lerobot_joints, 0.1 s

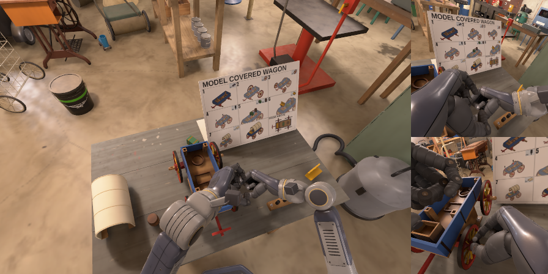R joints 61 4 -61 111 49 -75 14, 421 -32 90, -14 76 -64, 99 17 -1, 0, tips 16 35 124, 16 55 125, 7 45 63, -10 43 56, -22 42 51. L joints 36 23 -61 127 36 -76 58, 395 -34 199, -8 -76 -64, -100 10 0, 20, tips 16 -22 107, 17 -71 108, 6 -43 74, -10 -40 66, -22 -39 60. Torso joints 536. Base. Camera 204 122 731, 57 -10 -81, -16 -99 2
{"right_j1.pos": 60.5, "right_j2.pos": 3.9, "right_j3.pos": -61.3, "right_j4.pos": 111.2, "right_j5.pos": 49.3, "right_j6.pos": -74.5, "right_j7.pos": 13.8, "right_grip.pos": 0, "right_thumb_x.pos": 16.3, "right_thumb_y.pos": 35.0, "right_thumb_z.pos": 123.6, "right_index_x.pos": 16.1, "right_index_y.pos": 55.3, "right_index_z.pos": 125.2, "right_middle_x.pos": 6.8, "right_middle_y.pos": 44.7, "right_middle_z.pos": 63.3, "right_ring_x.pos": -10.3, "right_ring_y.pos": 43.1, "right_ring_z.pos": 55.9, "right_little_x.pos": -22.1, "right_little_y.pos": 42.2, "right_little_z.pos": 50.5, "left_j1.pos": 36.4, "left_j2.pos": 23.3, "left_j3.pos": -60.6, "left_j4.pos": 126.7, "left_j5.pos": 35.8, "left_j6.pos": -75.9, "left_j7.pos": 57.7, "left_grip.pos": 20, "left_thumb_x.pos": 16.4, "left_thumb_y.pos": -22.4, "left_thumb_z.pos": 106.8, "left_index_x.pos": 17.0, "left_index_y.pos": -70.7, "left_index_z.pos": 107.7, "left_middle_x.pos": 6.3, "left_middle_y.pos": -43.4, "left_middle_z.pos": 74.3, "left_ring_x.pos": -9.8, "left_ring_y.pos": -40.1, "left_ring_z.pos": 65.7, "left_little_x.pos": -21.5, "left_little_y.pos": -39.4, "left_little_z.pos": 59.5, "t1.pos": 536.1, "forward.pos": 0.0, "left.pos": 0.0, "turn_left.pos": 0.0}

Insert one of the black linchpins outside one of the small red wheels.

{"right_j1.pos": 60.7, "right_j2.pos": 3.2, "right_j3.pos": -61.1, "right_j4.pos": 110.2, "right_j5.pos": 49.1, "right_j6.pos": -74.1, "right_j7.pos": 12.4, "right_grip.pos": 0, "right_thumb_x.pos": 19.3, "right_thumb_y.pos": 59.4, "right_thumb_z.pos": 113.0, "right_index_x.pos": 21.2, "right_index_y.pos": 32.4, "right_index_z.pos": 114.3, "right_middle_x.pos": 6.8, "right_middle_y.pos": 44.7, "right_middle_z.pos": 63.2, "right_ring_x.pos": -10.6, "right_ring_y.pos": 42.6, "right_ring_z.pos": 55.7, "right_little_x.pos": -21.7, "right_little_y.pos": 42.2, "right_little_z.pos": 50.4, "left_j1.pos": 36.3, "left_j2.pos": 23.4, "left_j3.pos": -60.6, "left_j4.pos": 126.7, "left_j5.pos": 35.8, "left_j6.pos": -75.9, "left_j7.pos": 57.8, "left_grip.pos": 20, "left_thumb_x.pos": 16.3, "left_thumb_y.pos": -22.7, "left_thumb_z.pos": 106.8, "left_index_x.pos": 17.0, "left_index_y.pos": -71.1, "left_index_z.pos": 107.7, "left_middle_x.pos": 6.3, "left_middle_y.pos": -43.6, "left_middle_z.pos": 74.2, "left_ring_x.pos": -9.9, "left_ring_y.pos": -40.1, "left_ring_z.pos": 65.5, "left_little_x.pos": -20.9, "left_little_y.pos": -39.4, "left_little_z.pos": 59.1, "t1.pos": 535.9, "forward.pos": -0.2, "left.pos": -0.2, "turn_left.pos": 0.0}
